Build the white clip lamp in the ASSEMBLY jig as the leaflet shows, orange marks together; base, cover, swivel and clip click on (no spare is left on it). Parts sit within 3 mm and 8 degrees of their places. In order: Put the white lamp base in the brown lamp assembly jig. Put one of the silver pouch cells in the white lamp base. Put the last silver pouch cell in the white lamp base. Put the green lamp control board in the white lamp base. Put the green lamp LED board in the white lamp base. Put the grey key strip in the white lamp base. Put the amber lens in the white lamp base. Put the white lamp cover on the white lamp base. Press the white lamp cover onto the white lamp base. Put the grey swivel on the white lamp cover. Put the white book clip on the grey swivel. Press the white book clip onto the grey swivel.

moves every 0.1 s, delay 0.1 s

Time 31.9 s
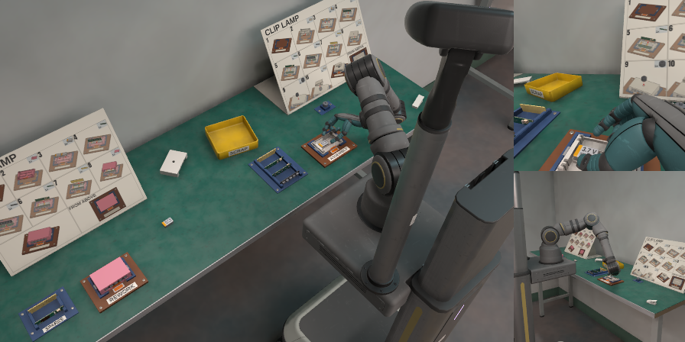C550 R551801534436563455441496580018t513518605i513561606m506536562e564714505

R446492468
R446493467499498500500e473479479
R447494467e473481477
R446495467e475483477
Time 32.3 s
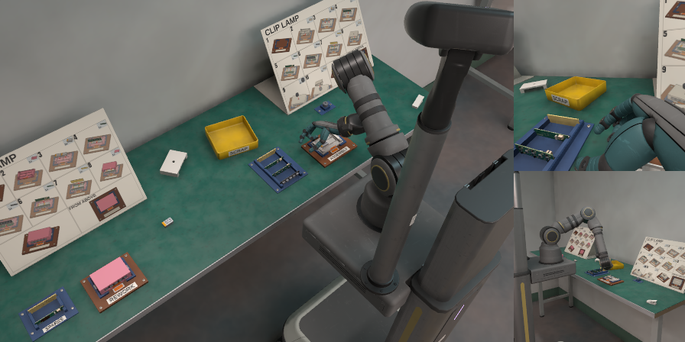C550 R532799523437563454439497579021t513516605i513563606m506536562e555705498

R447496468499499500500e478484477
R447498468499499500500e479487478
R447500468
R446500467499499500500
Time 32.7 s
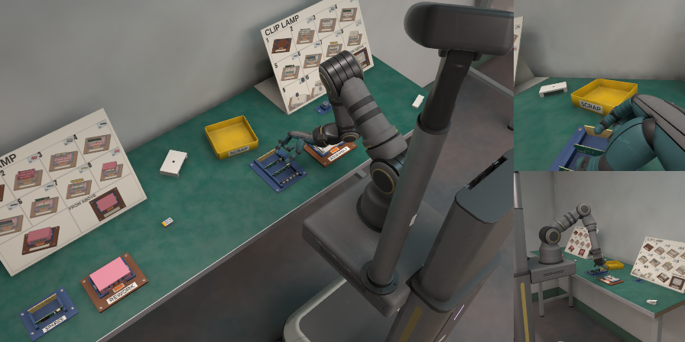C550 R513797510437562453438498579021t513516605i513563606m506536562e546699490

R446501467
R446500467499499500500
R447501468500499500500e481497478
R447500468500499500500e481499477
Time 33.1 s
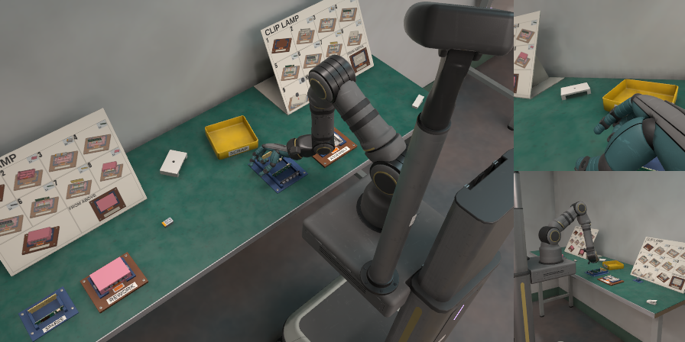C550 R493798498438562452437499578021t513516605i513563606m506536562e540696482

R446501468500499500500e481501477
R446501468499499500500e483502479
R447503468e482505480
R447504467
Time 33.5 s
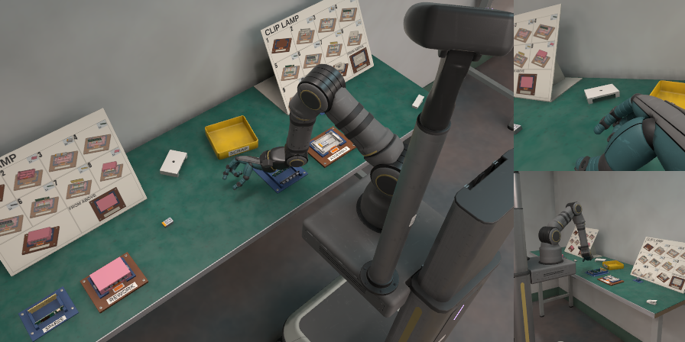C550 R474799486439562450436499577021t513516605i513563606m506536562e533697474

R447506467500499500500
R447507468
R448508469500499500500
R448509469499499500500e481519480
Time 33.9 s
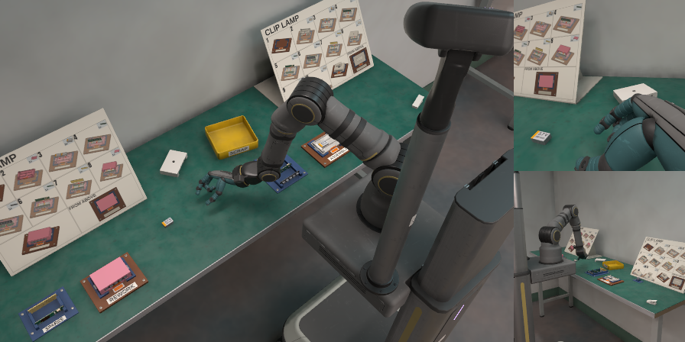C550 R455801474440562449435499576021t513516605i513563606m506536562e527701468

R451508470
R466506479
hold
hold
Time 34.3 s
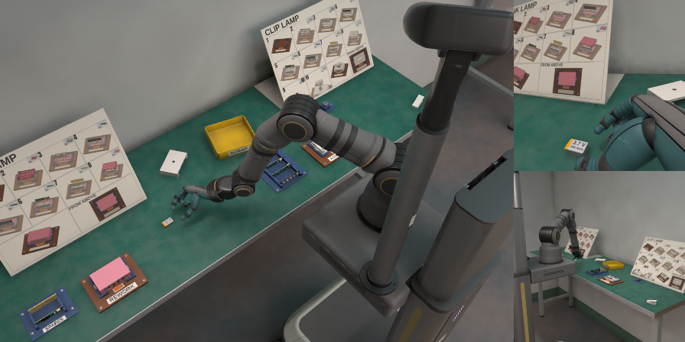C550 R439804464441561448434500575021t513516605i513563606m506536562e521707461

hold
R501499501
hold
R501499501
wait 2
R493503499
R485507497
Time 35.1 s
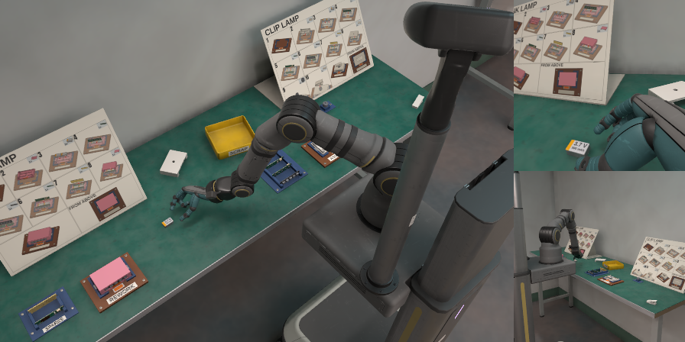C550 R439804464440561448435500576021t513516605i513563606m506536562e520708461

R483511495
R487511495
R491511496
R494511496
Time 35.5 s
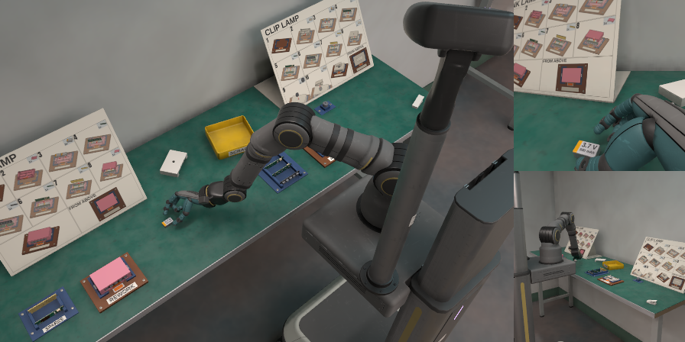C550 R434808462440561448434500576021t513516605i513563606m506536562e518713460

R496507497
R499503499
hold
hold
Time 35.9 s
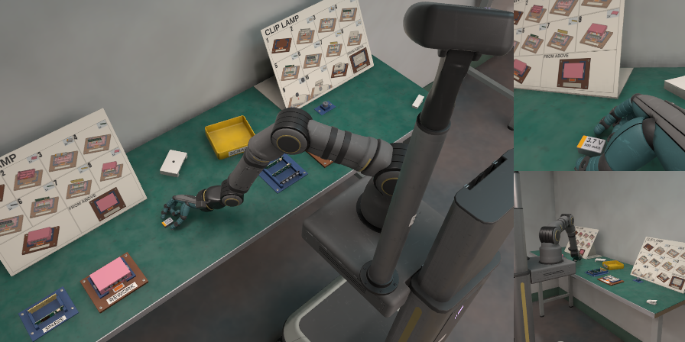C550 R432810461440561448435500576021t513516605i513563606m506536562e517716460

Rt500506500i500494500
hold
Rt500506500i500494500
Rt500505500i500493500
Rt500504500i500494500
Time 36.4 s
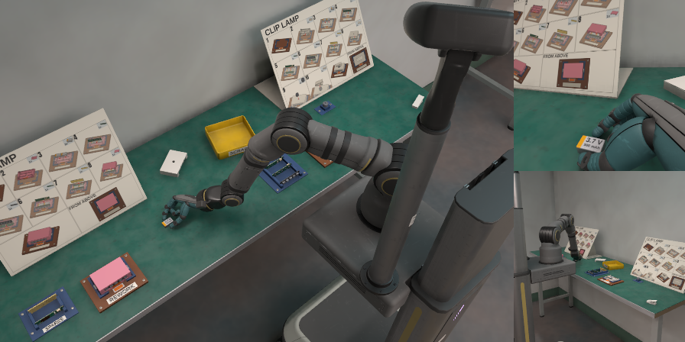C550 R432810461440561448435500576013t513521605i513558606m506536562e517716460

Rt500504500i500493500
Rt500505500i501493500
Rt500502499i500496498
Rt500506498i501492497m500500499
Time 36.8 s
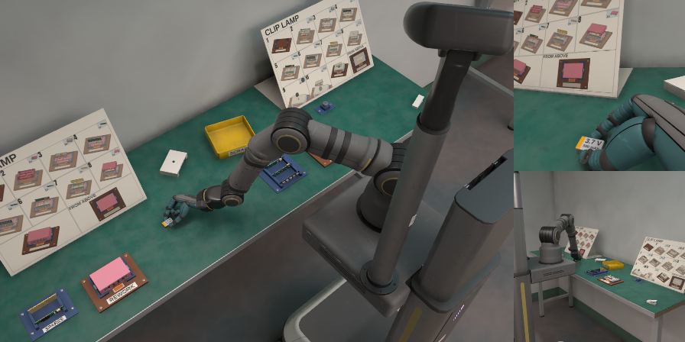C550 R432810461440561448435500576007t513524605i513552607m506536562e517716460

Rt501511496i502489495m500500497
Rt501512496
Rt501512497m500500497
Rm500500497
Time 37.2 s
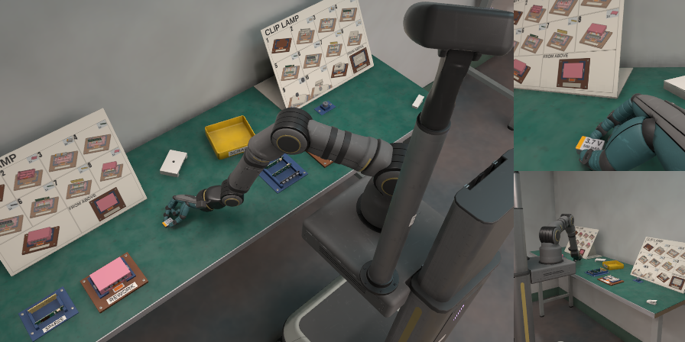C550 R432810461440561448435500576006t513525604i514551605m506536559e517716460

hold
Ri501489497m500500497
hold
R501494500
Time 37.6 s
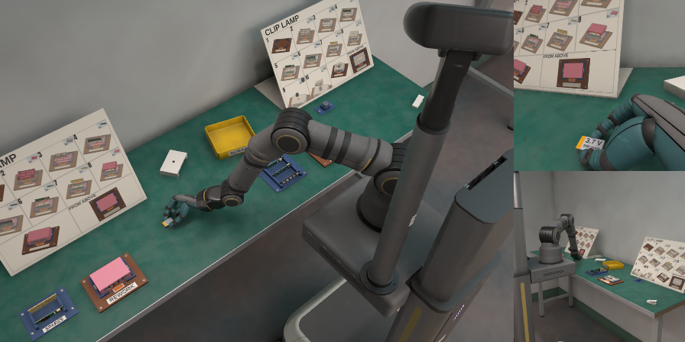C550 R432810461440561448435500576006t513525604i513551605m506536556e517716460

R501484500m500500498
R508475505
R520472513
R535477523m500501499
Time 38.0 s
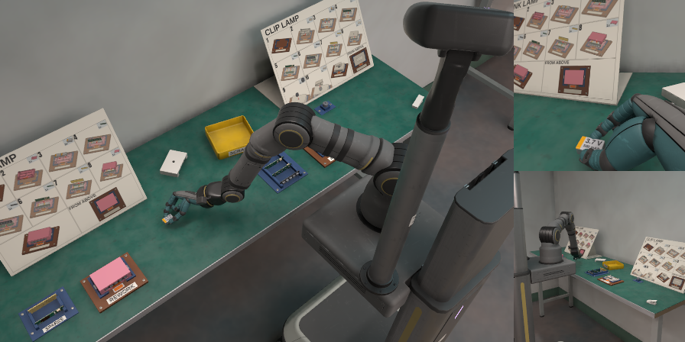C550 R433806461440562449435500576006t513525604i513551606m506536554e518712460

R548487530500501500500e517475515
R555495534e517481518
R558499536e517486520
R558500536
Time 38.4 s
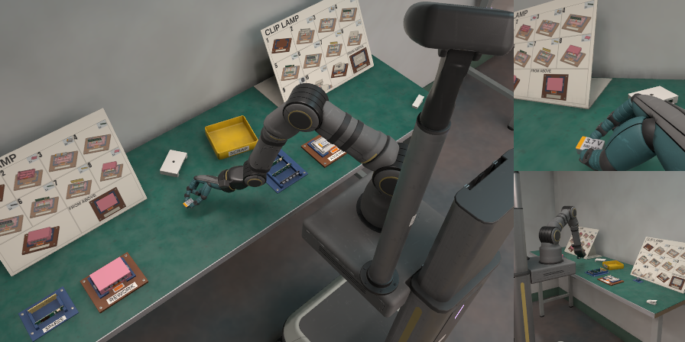C550 R450800473440562449436500577006t513525604i513551606m506537553e524702465

R558500536
R558500536
R558500536500501500500
R558500536e517497521
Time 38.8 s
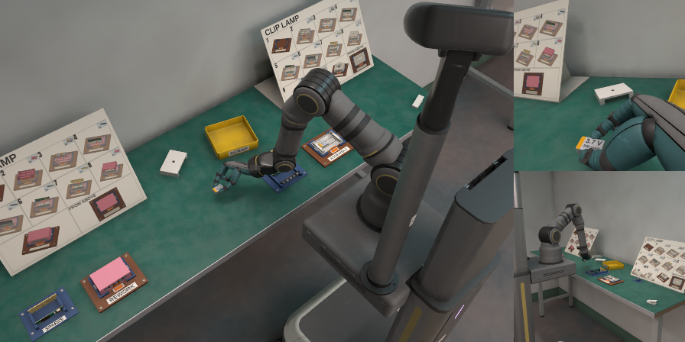C550 R471800486439562450436500577006t513525604i513551606m506537553e531699473

R558500536e517499520
R558500536e518501522
R558500536e519503523
R558500536
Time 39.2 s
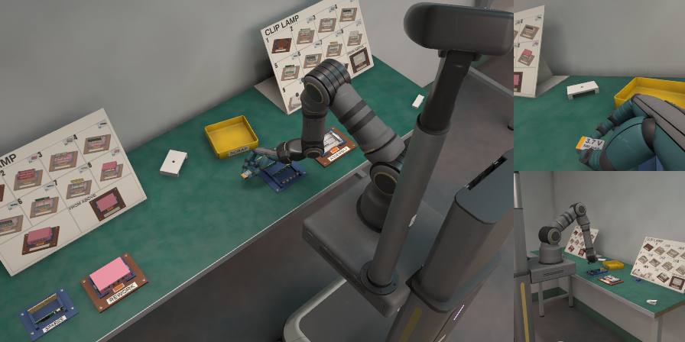C550 R491800499439562450437499577006t513525604i513551606m506537553e537698481

R558500535499501500500
R558500536
R557500536
R557500536e521512521
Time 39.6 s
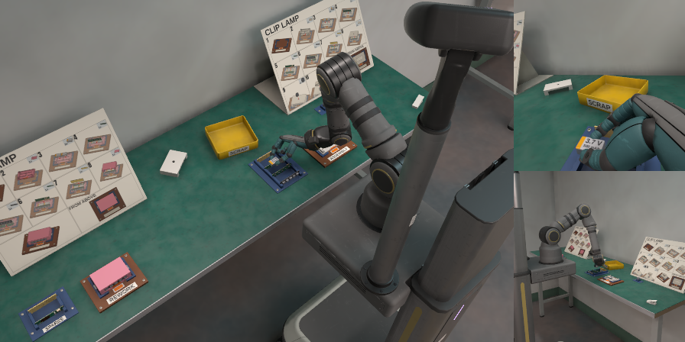C550 R512800512438561451437500578006t513525604i513551606m506537553e545700490

R557500535500501499500e521514520
R558500535e523516520
R558500535e526517520
R557500535e528519519
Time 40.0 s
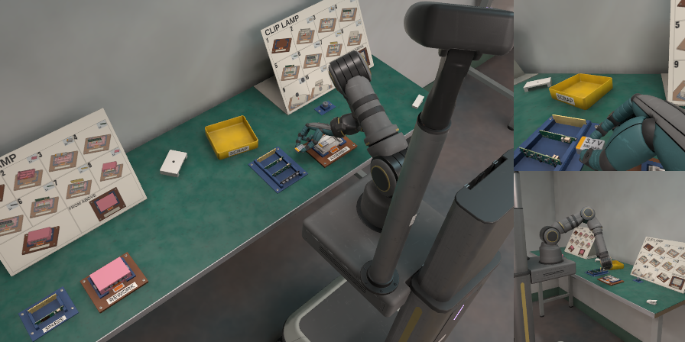C550 R530800523438562451438500579006t513525604i513551606m506537553e553705497

R557499535500501500500e530521518
R551503531
R540511524
R524514515
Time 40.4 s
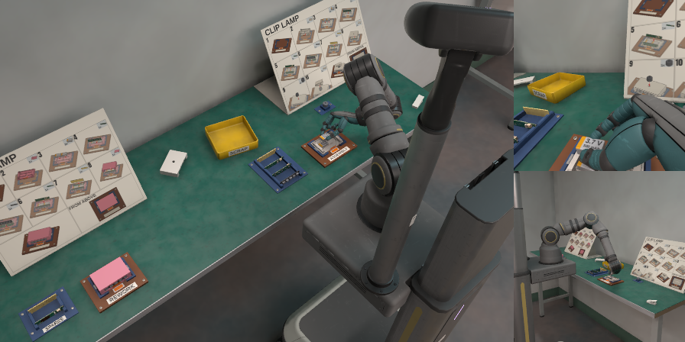C550 R552800537438561451439500579006t513525604i513551606m506537553e563712504

R511510508
hold
hold
hold
hold
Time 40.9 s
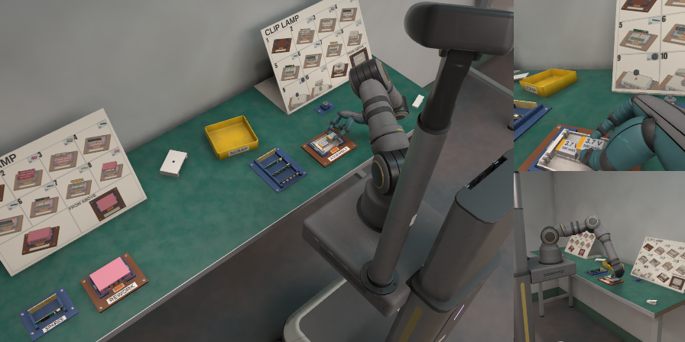C550 R556804540438561452439500579006t513525604i513551606m506537553e568718507

hold
R499500499
hold
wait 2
R500504500502501501500
